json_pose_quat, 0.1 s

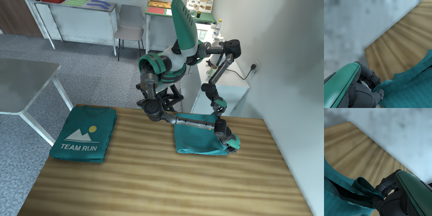R 680 -151 112, 3 4 -100, 69 73 5, 0, tips 17 46 121, 21 60 126, 3 57 125, -12 52 122, -27 54 110. L 512 5 114, 6 5 -100, -71 -70 -8, 0, tips 17 -46 121, 21 -60 126, 4 -58 125, -13 -53 122, -27 -55 110. Base. Camera 667 -714 829, -43 49 -76, 66 74 10
{"right": {"position": [0.680, -0.151, 0.112], "rotation": [0.009, 0.370, 0.929, 0.024], "gripper": 0.000, "thumb": [0.017, 0.046, 0.121], "index": [0.021, 0.060, 0.126], "middle": [0.003, 0.057, 0.125], "ring": [-0.012, 0.052, 0.122], "little": [-0.027, 0.054, 0.110]}, "left": {"position": [0.512, 0.005, 0.114], "rotation": [0.034, -0.923, 0.383, -0.016], "gripper": 0.000, "thumb": [0.017, -0.046, 0.121], "index": [0.021, -0.060, 0.126], "middle": [0.004, -0.058, 0.125], "ring": [-0.013, -0.053, 0.122], "little": [-0.027, -0.055, 0.110]}, "base": [0.000, 0.000, 0.000]}

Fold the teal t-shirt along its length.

{"right": {"position": [0.686, -0.145, 0.093], "rotation": [0.005, 0.371, 0.928, 0.013], "thumb": [0.019, 0.066, 0.111], "index": [0.020, 0.041, 0.118], "middle": [0.004, 0.049, 0.121], "little": [-0.027, 0.055, 0.110]}, "left": {"position": [0.517, 0.011, 0.094], "rotation": [0.026, -0.924, 0.381, -0.013], "thumb": [0.019, -0.066, 0.111], "index": [0.020, -0.042, 0.119], "middle": [0.004, -0.049, 0.121]}}
